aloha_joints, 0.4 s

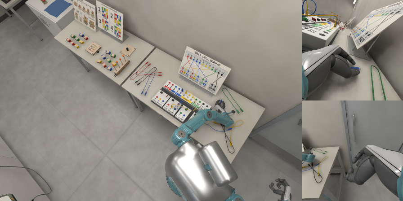R joints 70 111 -72 131 126 -27 18, 380 -321 1059, 6 71 -70, 100 -8 0, 9, tips 17 30 106, 18 64 108, 6 44 74. L joints 77 10 -121 52 33 -96 -149, 627 313 840, 81 44 -38, 47 -88 0, 9, tips 15 -30 125, 15 -64 126, 6 -44 75. Torso joints 298. Base. Camera -99 71 2387, 13 39 -91, 80 -58 -13
[1.341, 0.177, -2.119, 0.912, 0.573, -1.676, -2.597, 0.10, 0.015, -0.030, 0.125, 0.015, -0.064, 0.126, 0.006, -0.044, 0.075, 1.220, 1.937, -1.254, 2.280, 2.192, -0.473, 0.321, 0.09, 0.017, 0.030, 0.106, 0.018, 0.064, 0.108, 0.006, 0.044, 0.074, 0.298, 0.000, 0.000, 0.000]

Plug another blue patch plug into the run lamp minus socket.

[1.303, 0.146, -2.120, 0.822, 0.565, -1.626, -2.609, 0.09, 0.015, -0.030, 0.124, 0.015, -0.064, 0.126, 0.006, -0.044, 0.074, 1.218, 1.934, -1.252, 2.279, 2.190, -0.473, 0.324, 0.09, 0.017, 0.030, 0.106, 0.018, 0.064, 0.107, 0.006, 0.044, 0.074, 0.298, 0.000, 0.000, 0.000]
